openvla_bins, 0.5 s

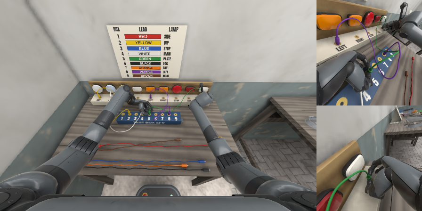R 339 -65 823, -16 -6 99, 99 1 16, 0, tips 17 35 107, 25 59 109, 6 45 63, -14 43 56. L -62 58 718, 48 87 0, -60 34 -72, 0, tips 16 -39 107, 25 -61 110, 6 -45 63, -14 -43 56. Base. Head 0 49. Camera 631, 0 -66 -75

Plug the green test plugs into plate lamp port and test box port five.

128 128 128 128 128 128 0 128 128 128 128 128 128 128 128 128 128 128 128 128 128 128 128 128 128 26 125 155 139 130 109 139 128 129 136 128 131 136 128 128 128 128 128
